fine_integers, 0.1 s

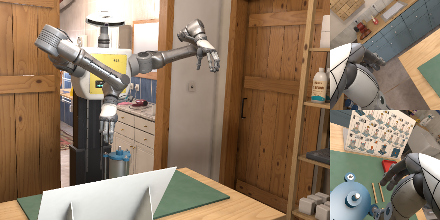R 538 -181 252, -1 0 -100, 80 -60 0, 47, tips 13 19 134, 26 81 136, 6 82 135, -11 43 71. L 522 341 552, 0 0 -100, -100 0 0, 104, tips 9 10 133, 25 -112 135, 7 -113 135, -11 -113 131. Base. Camera 1878 -829 626, -81 56 -16, 56 83 4
53811,-18130,25203,28115,13987,-122,4665,1337,1876,13390,2567,8141,13572,637,8181,13541,-1078,4319,7118,52220,34125,55238,22203,-22200,-39,10370,877,989,13310,2489,-11247,13484,650,-11255,13531,-1135,-11324,13128,0,0,0

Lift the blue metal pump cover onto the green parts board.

55031,-15178,25128,27402,15372,-7,4555,1342,1994,13365,2569,8147,13541,638,8123,13497,-1059,4383,7086,52138,34091,55278,22196,-22197,-14,10370,877,989,13310,2492,-11248,13484,652,-11254,13532,-1135,-11324,13128,-4,3,1
